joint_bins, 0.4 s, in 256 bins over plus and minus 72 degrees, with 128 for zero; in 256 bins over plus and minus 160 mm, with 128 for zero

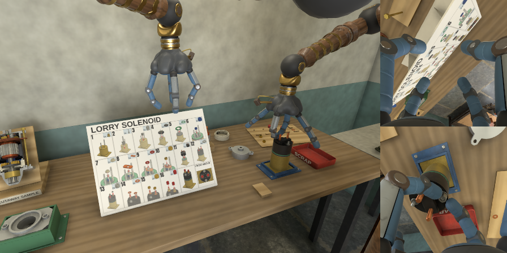R joints 32 84 -118 126 -111 66 -19, 437 -27 138, -5 9 -99, 47 -88 -11, 15, tips 0 -17 162, 138 0 164, 1 18 163, -142 0 161. L joints 78 98 -99 129 -90 78 -49, 504 384 319, 0 0 -100, -17 -99 0, 83, tips 0 51 179, 52 0 179, 0 -51 178, -52 0 179. Torso joints 456. Base. Camera -191 553 569, 86 -28 -43, -32 -95 -3

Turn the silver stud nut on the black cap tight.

129 127 128 128 127 128 131 0 128 130 127 128 128 128 128 125 127 128 128 128 128 128 128 128 128 128 128 109 128 128 128 128 128 128 128 128 128 128 128 128 128 128 128 128
